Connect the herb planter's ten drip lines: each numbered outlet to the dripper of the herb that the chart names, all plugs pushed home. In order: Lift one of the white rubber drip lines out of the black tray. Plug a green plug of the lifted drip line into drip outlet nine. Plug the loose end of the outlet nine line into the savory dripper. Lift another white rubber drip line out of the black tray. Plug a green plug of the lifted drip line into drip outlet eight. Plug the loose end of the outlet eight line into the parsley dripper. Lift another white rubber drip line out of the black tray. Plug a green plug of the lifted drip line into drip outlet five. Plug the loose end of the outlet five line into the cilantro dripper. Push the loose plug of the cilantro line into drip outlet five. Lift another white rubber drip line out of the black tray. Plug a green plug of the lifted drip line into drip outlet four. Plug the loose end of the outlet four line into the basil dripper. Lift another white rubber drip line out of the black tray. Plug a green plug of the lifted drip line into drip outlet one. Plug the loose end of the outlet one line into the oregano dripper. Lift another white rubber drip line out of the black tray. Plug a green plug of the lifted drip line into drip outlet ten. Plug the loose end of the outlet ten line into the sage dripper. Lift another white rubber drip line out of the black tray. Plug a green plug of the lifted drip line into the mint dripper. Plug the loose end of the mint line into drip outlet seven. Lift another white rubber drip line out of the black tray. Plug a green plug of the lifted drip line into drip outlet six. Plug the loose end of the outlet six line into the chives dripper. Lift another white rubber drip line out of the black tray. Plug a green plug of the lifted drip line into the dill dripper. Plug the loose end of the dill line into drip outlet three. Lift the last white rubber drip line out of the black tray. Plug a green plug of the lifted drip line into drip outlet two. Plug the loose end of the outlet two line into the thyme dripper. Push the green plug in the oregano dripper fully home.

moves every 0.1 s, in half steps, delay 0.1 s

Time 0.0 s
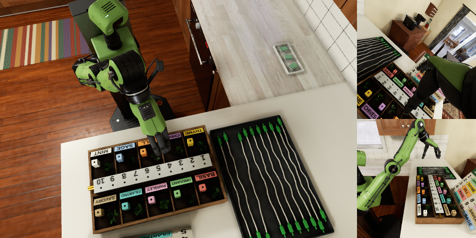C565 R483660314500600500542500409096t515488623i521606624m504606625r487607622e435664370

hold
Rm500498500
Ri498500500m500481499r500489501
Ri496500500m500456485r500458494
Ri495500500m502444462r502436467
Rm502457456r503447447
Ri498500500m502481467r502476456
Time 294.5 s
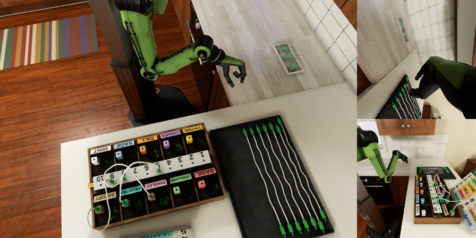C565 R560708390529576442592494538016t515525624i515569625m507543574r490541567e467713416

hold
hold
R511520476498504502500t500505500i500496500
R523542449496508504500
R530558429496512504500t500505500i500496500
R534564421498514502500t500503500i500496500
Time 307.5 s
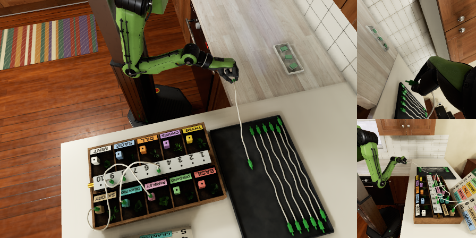C565 R558707395554573457584449519000t515537624i516559625m507545563r490543555e446712419

R512430502493496462500
R512430504493496462500
R510430504493494462500
R508428504495494462500
R506428506495492462500
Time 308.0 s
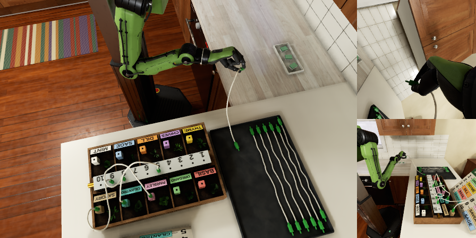C565 R562687396576547456561425526000t515537624i516559625m507545563r490543555e444711416

R502428508495492462500
R498430510495492462500
R494430512497490462500
R488432512497488462500
R480438516495486464500e492494478
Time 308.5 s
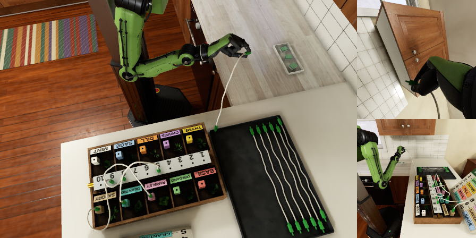C565 R562667398591517462530411533000t515536624i516559625m507545563r490543555e444710412

R468452519495486466500
R455496523496486480500e454498483
R443536525494488496500
R440572521496492514500e408472494
R446584513499496526500
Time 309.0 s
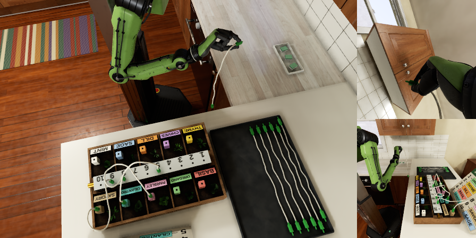C565 R550669405596505472516409539000t515536624i516559625m507545563r490543555e429706409

R450590511499500530500
R452588511499500530500
R456570509499500526500
R464552507499500522500
R478530504
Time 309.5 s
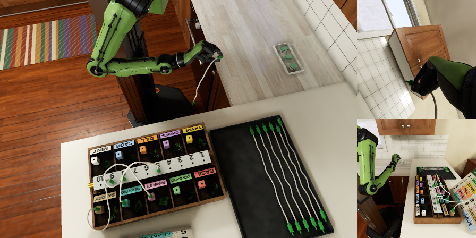C565 R537689407592527473537416540000t516536624i516559625m507545563r490543555e411695410

hold
hold
hold
R500500500
hold
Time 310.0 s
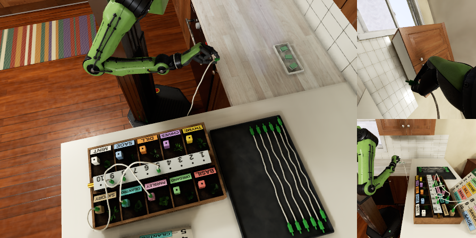C565 R536691407592529473538417540000t516536624i516559625m507545563r490543555e410695410

hold
hold
hold
hold
hold
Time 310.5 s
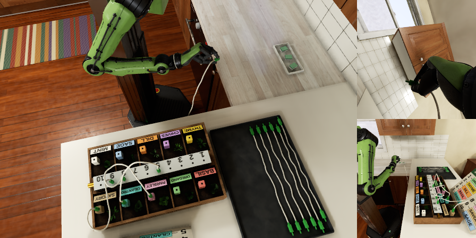C565 R536691407592529472538417540000t516536624i516559625m507545563r490543555e410695411

Rt501517493
hold
hold
hold
hold
